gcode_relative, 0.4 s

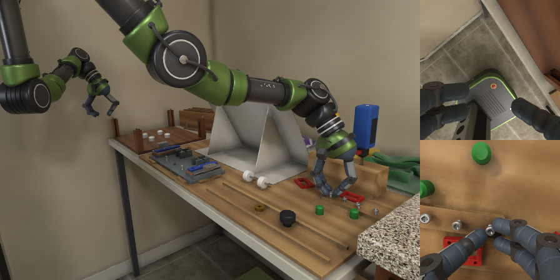R 650 -410 38, 0 0 -100, -26 97 0, 5, tips 0 -12 146, 12 11 147, -12 11 147. L 327 422 159, 0 0 -100, 75 -66 0, 40, tips 0 29 129, 12 -28 131, -12 -28 131. Base. Camera 44 -775 366, 54 80 -28, 82 -57 -5

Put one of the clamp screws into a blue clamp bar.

T1 G91 G1 X0.0 Y0.0 Z0.0 A0.0 B0.0 C0.0 S0.0
T1 M100 (thumb) 0.0 3.9 -0.5
T1 M100 (index) 0.0 -2.6 -0.1
T1 M100 (middle) 0.0 -3.0 0.2
T2 G91 G1 X0.0 Y0.0 Z0.0 A0.0 B0.0 C0.0 S39.5
